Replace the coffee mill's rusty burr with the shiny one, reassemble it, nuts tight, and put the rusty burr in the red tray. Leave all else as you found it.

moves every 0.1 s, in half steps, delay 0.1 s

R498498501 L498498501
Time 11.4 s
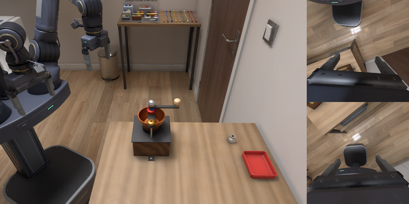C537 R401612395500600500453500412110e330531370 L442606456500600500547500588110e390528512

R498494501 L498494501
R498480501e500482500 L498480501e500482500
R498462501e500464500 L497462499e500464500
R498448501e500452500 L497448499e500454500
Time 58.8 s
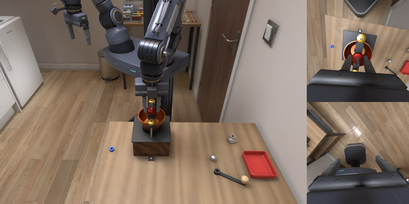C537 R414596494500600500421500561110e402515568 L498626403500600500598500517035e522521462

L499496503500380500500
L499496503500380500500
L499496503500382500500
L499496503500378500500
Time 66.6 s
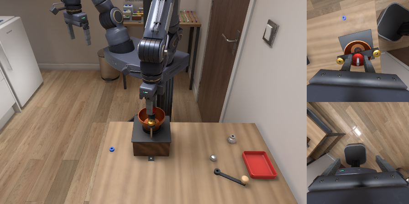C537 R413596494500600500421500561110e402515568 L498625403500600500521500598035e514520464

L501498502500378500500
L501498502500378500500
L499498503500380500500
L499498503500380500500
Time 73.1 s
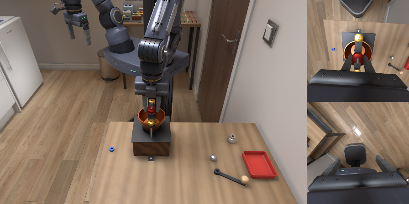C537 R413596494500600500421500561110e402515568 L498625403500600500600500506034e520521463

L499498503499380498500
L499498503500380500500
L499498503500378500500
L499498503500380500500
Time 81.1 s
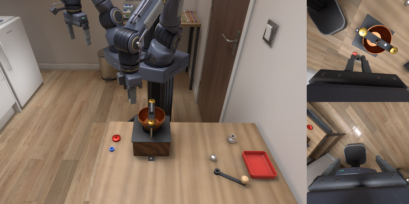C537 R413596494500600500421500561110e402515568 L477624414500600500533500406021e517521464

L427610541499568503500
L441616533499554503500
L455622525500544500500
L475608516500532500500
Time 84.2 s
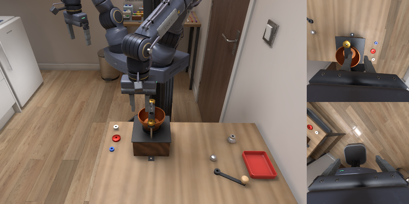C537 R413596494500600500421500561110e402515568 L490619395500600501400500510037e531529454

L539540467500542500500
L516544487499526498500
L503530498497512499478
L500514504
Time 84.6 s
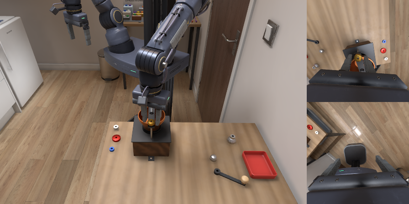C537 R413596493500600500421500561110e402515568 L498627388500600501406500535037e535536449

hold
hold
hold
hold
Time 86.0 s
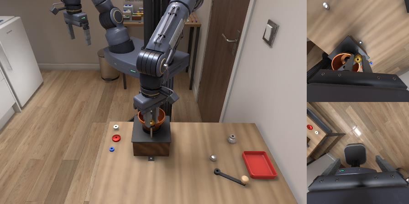C537 R413596494500600500421500561110e402515568 L497628388500600500433500426023e529533450

L501498502500380500500
L501498502500378500500
L501498502500376500500
L501498502500380500500
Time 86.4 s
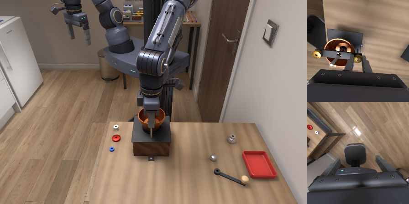C537 R413596494500600500421500561110e402515568 L497628388500600500502500400023e524531451

L501498502500378500500
L500498500500380500500
L500498500500378500500
L500498500500378500500
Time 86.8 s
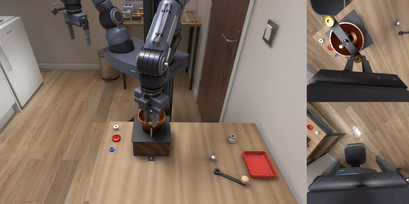C537 R413596494500600500421500561110e402515568 L497628388500600500584500445023e519529453

L501498502500378500500
L501498502500380500500
L501498502500378500500
L501498502500376500500
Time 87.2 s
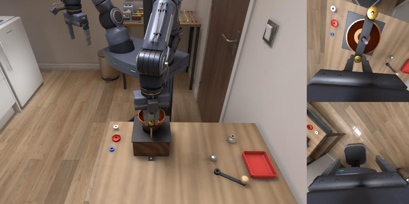C537 R413596494500600500421500561110e402515568 L497628388500600500596500528023e513528454

L501498502500376500500
L501498502500378500500
L501498502500380500500
L501498502500378500500
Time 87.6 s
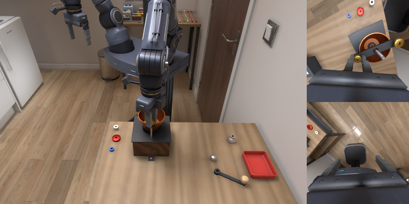C537 R413596494500600500421500561110e402515568 L497628388500600500549500587023e506528455

L501498502499376498500
L501498502499380498500
L501498502500378500500
L501498502500378500500
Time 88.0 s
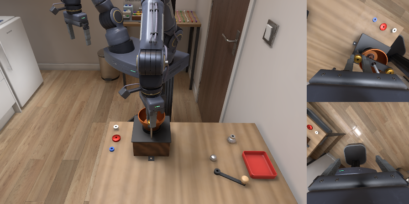C537 R413596494500600500421500561110e402515568 L497628388500600500456500590023e499529456

L501498502500380500500
L501498502500386500510
L501498502500426500500
hold
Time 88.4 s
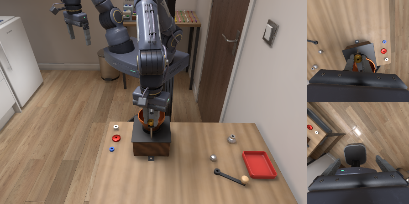C537 R413596494500600500421500561110e402515568 L497628388500600500403500526023e491531457

hold
L501498502500500500500
hold
L501498502500508500500
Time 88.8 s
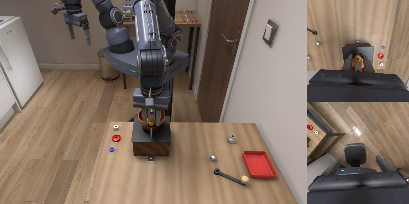C537 R413596494500600500421500561110e402515568 L498628388500600500401500513033e490532457

L501498502500548500500
L501498502500592500500
L501498502500616500500
L499498503500620500500
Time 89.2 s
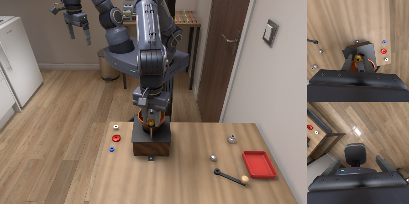C537 R413596494500600500421500561110e402515568 L498628388500600500410500544033e493531456

L499498503500620500500
L501498502500622500500
L501498502500618500500
L501498502500618500500
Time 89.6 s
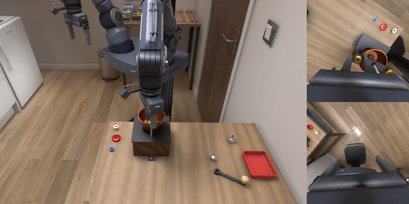C537 R413596494500600500421500561110e402515568 L497628388500600500465500594033e500529455

L500498504500622500500
L501498502500622500500
L501498502500622500500
L501498502500620500500
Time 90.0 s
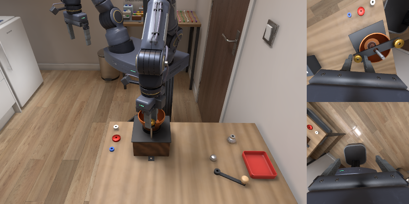C537 R413596494500600500421500561110e402515568 L497628388500600500548500588033e508528455

L499498503501618502500
L499498503501620502500
L501498502500620500500
L501498502500622500500
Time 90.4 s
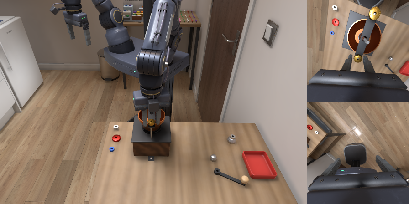C537 R413596494500600500421500561110e402515568 L497628388500600500599500511033e514529453

L500498504500620500500
L499498503500620500500
L499498503500620500500
L501500502500620500500
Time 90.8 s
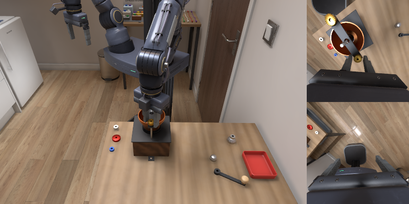C537 R413596494500600500421500561110e402515568 L498628388500600500573500431033e520530452

L501498502500620500500
L499498503500620500500
L499498503500622500500
L500498504500618500500
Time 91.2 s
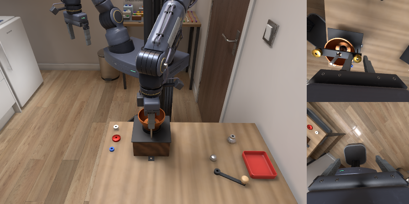C537 R413596494500600500421500561110e402515568 L497628388500600500494500400033e525531451

L501498502500622500500
L501498502500620500500
L501500502501620502500
L499498503501622502500
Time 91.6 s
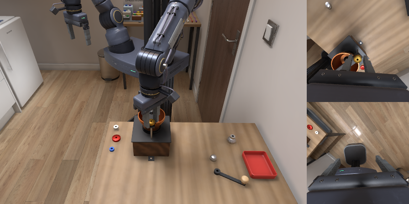C537 R413596494500600500421500561110e402515568 L498628388500600500428501430033e529533450

L499498503498622501500
L499498503498614501481
L502498503500574500500
L501498502500530500500
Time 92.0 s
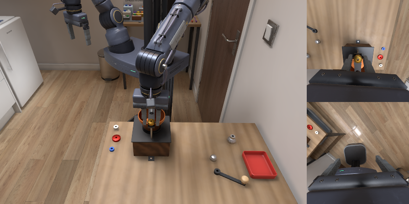C537 R413596494500600500421500561110e402515568 L498628388500600500400500509033e534535449

hold
hold
hold
hold
hold
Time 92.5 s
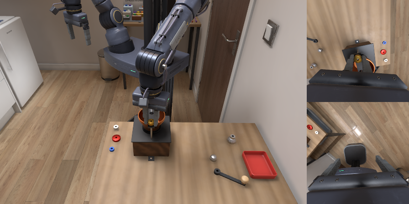C537 R413596494500600500421500561110e402515568 L497628388500600500405500531024e534536449

L501498502500452500500
L501498502500404500500
L501498502500380500500
L501498502500378500500
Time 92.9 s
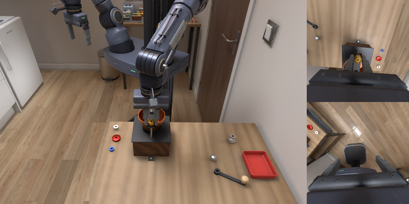C537 R413596494500600500421500561110e402515568 L497628388500600500400500500024e533535449

L501498502500378500500
L501498502500378500500
L501498502500378500500
L501498502500380500500
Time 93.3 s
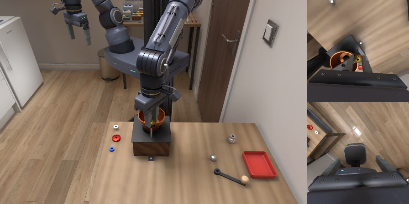C537 R413596494500600500421500561110e402515568 L498628388500600500436500423024e528532450

L501498502499380498500
L500498500499380498500
L500498500500378500500
L500498500500378500500
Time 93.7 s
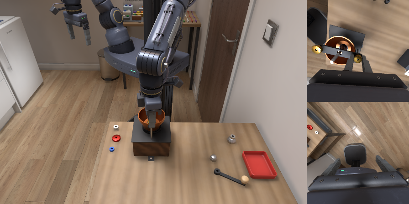C537 R413596494500600500421500561110e402515568 L498628388500600500527500404024e524530452

L500498500500380500500
L500498500500380500500
L500498500500378500500
L500498500500378500500
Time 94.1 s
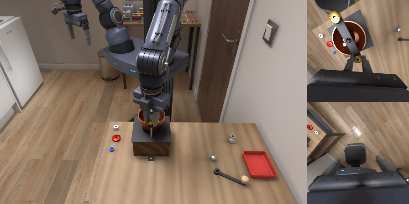C537 R413596494500600500421500561110e402515568 L498628388500600500591500458024e518529453

L500498500500380500500
L500498500500380500500
L500498500500380500500
L500498500499378498500
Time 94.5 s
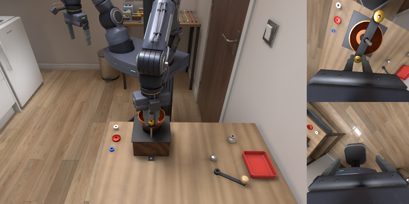C537 R413596494500600500421500561110e402515568 L497628388500600500595500531024e512528454

L502498499499380498500
L502498499499378498500
L503498501499380498500
L503498501499382498500
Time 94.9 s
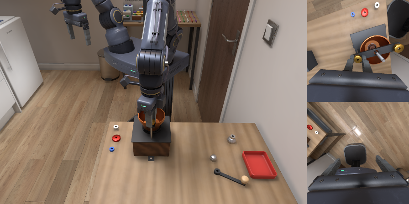C537 R413596494500600500421500561110e402515568 L497628388500600500537500593024e506528455

L501498502500380500500
L501498502500378500500
L501498502500378500500e467508502
L501498502500380500500
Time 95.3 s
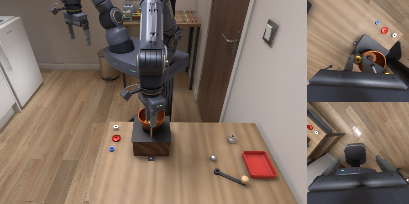C537 R413596494500600500421500561110e402515568 L497627388500600500445500584024e499529456

L501498502500380500500
L501498502500388500510
L501498502502428499500
L501498502502470499500
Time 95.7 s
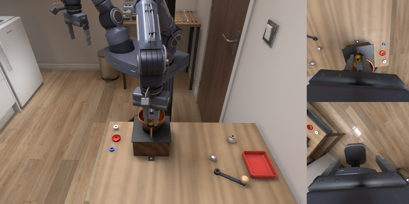C537 R413596494500600500421500561110e402515568 L497627388500600500402500518024e492531457

hold
L501498502500508500500
L501498502500548500500
L501498502498592501500
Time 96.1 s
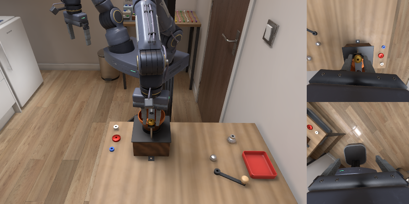C537 R413596494500600500421500561110e402515568 L497627388500600501402500517034e490532456

L502498503498618501500
L500498504500618500500
L499498503500618500500
L500498500500618500500
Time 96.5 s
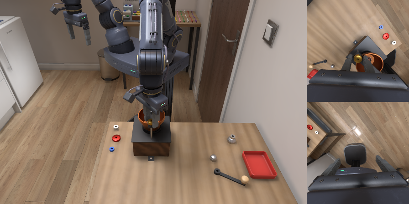C537 R413596494500600500421500561110e402515568 L498627388500600500444500583034e497529456

L501498502500622500500
L501498502500622500500
L500498504500622500500
L499498503500622500500
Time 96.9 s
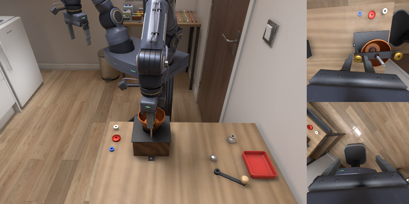C537 R413596494500600500421500561110e402515568 L498627388500600500517500599034e505528455

L499498503500622500500
L501498502500620500500
L501498502500622500500
L501500502501622502500
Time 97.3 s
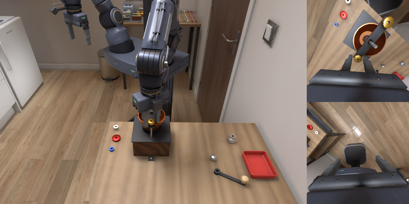C537 R413596494500600500421500561110e402515568 L498627388500600500591500542034e511528454

L501498502500620500500
L502498503500618500500
L500498504500620500500
L499498503500622500500
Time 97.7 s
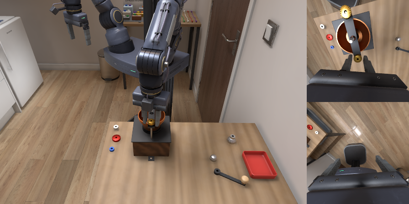C537 R413596494500600500421500561110e402515568 L498627388500600500595500468034e517529453

L499498503500620500500
L501498502500622500500
L501498502500620500500
L499498503500618500500
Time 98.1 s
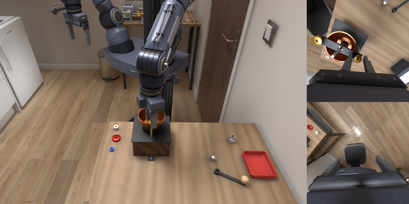C537 R413596494500600500421500561110e402515568 L498627388500600500526500404034e523530452

L499498503500618500500
L499500503500622500500
L501498502500622500500
L501498502500620500500
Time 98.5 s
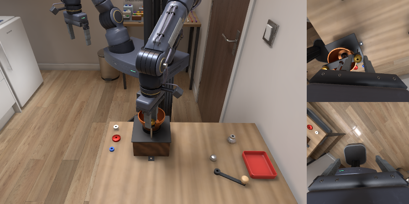C537 R413596494500600500421500561110e402515568 L497627388500600500445500417034e527532450

L501498502500622500500
L499500503500620500500
L499498503501622502500
L500498504501612502481
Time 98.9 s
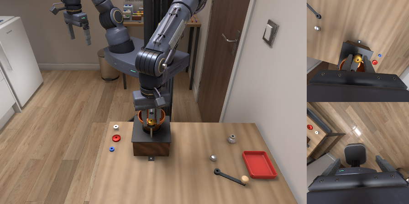C537 R413596494500600500421500561110e402515568 L497628388501600500401501489034e532534449

L501498502498570501500
L501498502498530501500
hold
hold
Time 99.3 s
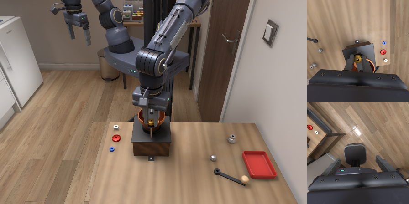C537 R413596494500600500421500561110e402515568 L497628388500600500405500531024e535536449

hold
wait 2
L502496503500452500500
L502496503500404500500
L501496502500382500500
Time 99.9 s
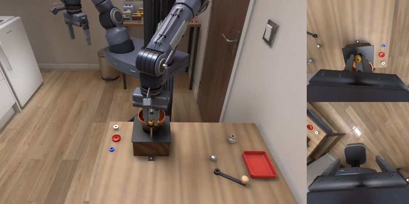C537 R413596494500600500421500561110e402515568 L497628388500600500400500509024e534535449

L499496503500380500500
L499496503500378500500
L499496503500378500500
L499496503500382500500
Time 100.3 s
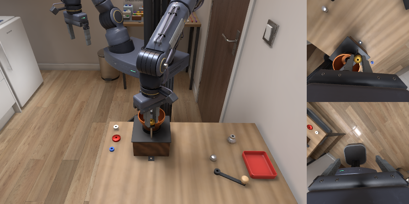C537 R414596494500600500421500561110e402515568 L498628388500600500428500430024e530533450

L499496503500380500500
L499496503500380500500
L498496501500380500500
L498496501500380500500
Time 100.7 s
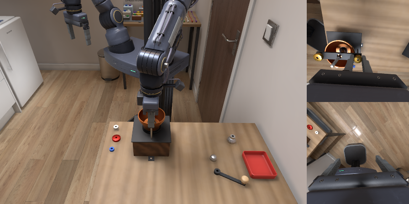C537 R414596494500600500421500561110e402515568 L498627388500600500505500400024e525531451

L498496501500378500500
L500496500500380500500
L500496500500378500500
L500496500500380500500
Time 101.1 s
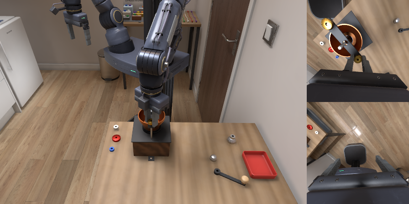C537 R413596494500600500421500561110e402515568 L498627388500600500580500440024e520529453

L500496500500382500500
L500496500500378500500
L500496500500378500500
L502496499499378498500
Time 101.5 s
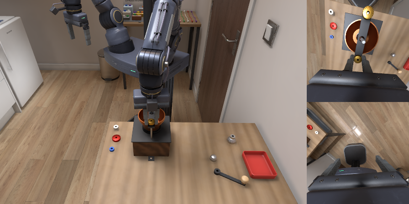C537 R413596494500600500421500561110e402515568 L497627388500600500600500509024e514528453

L502496499499378498500
L502496499499378498500
L502496499499380498500
L502496499499380498500
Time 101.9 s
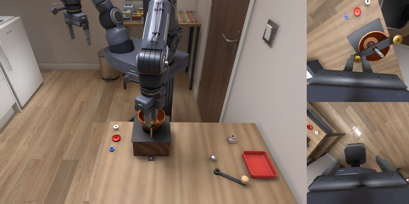C537 R413596494500600500421500561110e402515568 L497627388500600500548500588024e508528454

L503496501499380498500
L503496501499378498500
L503496501500378500500
L503496501500380500500
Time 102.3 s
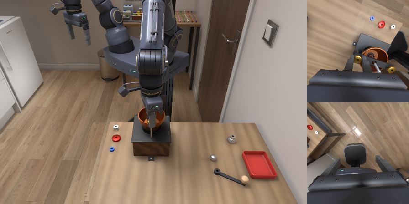C537 R413596494500600500421500561110e402515568 L497627388500600500464500593024e501529456

L503496501499380498500
L501494502499378498500
L501492502500388500500
L502492503500426500500
